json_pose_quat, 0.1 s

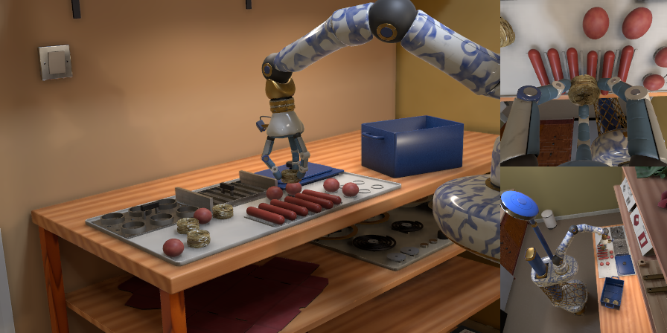R 533 224 99, -13 -1 -99, -54 -84 8, 47, tips 0 -31 147, 28 16 147, -27 16 147. Base. Camera -545 1321 505, 72 -65 -25, -67 -74 -4
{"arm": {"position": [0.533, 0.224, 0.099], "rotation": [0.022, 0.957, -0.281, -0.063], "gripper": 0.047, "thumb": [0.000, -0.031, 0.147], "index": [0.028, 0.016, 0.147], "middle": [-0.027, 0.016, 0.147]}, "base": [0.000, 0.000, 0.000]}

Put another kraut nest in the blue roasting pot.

{"arm": {"position": [0.536, 0.171, 0.112], "rotation": [0.019, 0.940, -0.335, -0.068], "gripper": 0.032, "thumb": [0.000, -0.028, 0.146], "index": [0.024, 0.014, 0.146], "middle": [-0.023, 0.014, 0.146]}}
